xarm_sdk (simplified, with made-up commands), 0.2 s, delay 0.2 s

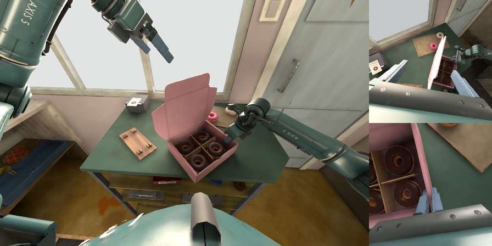R 510 -148 52, 21 19 -96, 68 -73 0, 9. L 498 135 402, 49 -41 -77, -67 -74 -2, 110. Base. Head 6 41. Camera 113 9 482, 75 9 -66, 11 -99 0
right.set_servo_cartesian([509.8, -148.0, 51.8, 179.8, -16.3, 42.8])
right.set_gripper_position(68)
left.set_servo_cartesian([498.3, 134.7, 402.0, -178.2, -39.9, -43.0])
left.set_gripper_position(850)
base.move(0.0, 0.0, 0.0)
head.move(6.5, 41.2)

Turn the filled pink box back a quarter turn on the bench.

right.set_servo_cartesian([479.4, -156.2, 52.9, 179.9, -16.2, 24.5])
right.set_gripper_position(49)
left.set_servo_cartesian([498.0, 134.7, 401.9, -178.2, -39.9, -43.0])
base.move(0.0, -0.1, 0.0)
head.move(6.4, 41.2)
